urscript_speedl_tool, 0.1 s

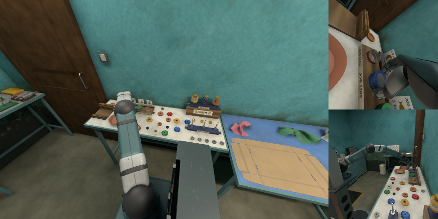R -327 641 843, 15 97 19, -55 -8 83, 59, tips 14 10 124, 21 84 125, 4 84 126. Base. Head -79 39. Camera 1497, 0 63 77, 100 0 0

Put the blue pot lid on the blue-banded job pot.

speedl(in_tool([-0.001, 0.001, -0.006, 0.00, 0.00, 0.00]), a=5)
rq_move(91)
set_thumb([0.000, 0.000, 0.000])
set_index([0.000, 0.000, 0.000])
set_middle([0.000, 0.000, 0.000])
set_base([0.000, 0.000, 0.00])
set_head([0.00, 0.00])
